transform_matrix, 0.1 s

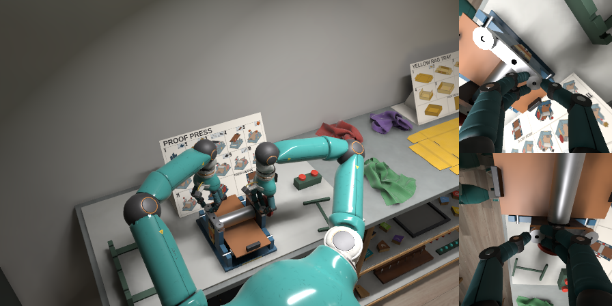R 382 -177 162, 1 -1 -100, 100 -1 1, 14, tips 0 -16 144, 12 15 145, -12 15 146. L 495 -29 161, 0 0 -100, 82 57 0, 14, tips 0 16 144, 12 -17 146, -12 -14 145. Base. Camera -372 443 1177, 65 -42 -63, -54 -84 0
right matrix: 0.006 1.000 0.010 0.382 1.000 -0.006 -0.006 -0.177 -0.006 0.010 -1.000 0.162; gripper: 0.014; thumb: 0.000 -0.016 0.144; index: 0.012 0.015 0.145; middle: -0.012 0.015 0.146
left matrix: -0.573 0.819 -0.002 0.495 0.819 0.573 0.001 -0.029 0.002 -0.001 -1.000 0.161; gripper: 0.014; thumb: 0.000 0.016 0.144; index: 0.012 -0.017 0.146; middle: -0.012 -0.014 0.145
base: 0.000 0.000 0.000

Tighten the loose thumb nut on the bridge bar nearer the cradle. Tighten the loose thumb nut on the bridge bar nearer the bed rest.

right matrix: 0.497 0.868 0.008 0.383 0.868 -0.497 -0.002 -0.175 0.003 0.008 -1.000 0.162; gripper: 0.000; thumb: 0.000 0.008 0.132; index: 0.012 -0.003 0.138; middle: -0.012 -0.005 0.137
left matrix: -0.095 0.995 -0.001 0.496 0.995 0.095 0.002 -0.030 0.002 -0.001 -1.000 0.162; gripper: 0.000; thumb: 0.000 -0.008 0.131; index: 0.012 0.006 0.136; middle: -0.012 0.002 0.138
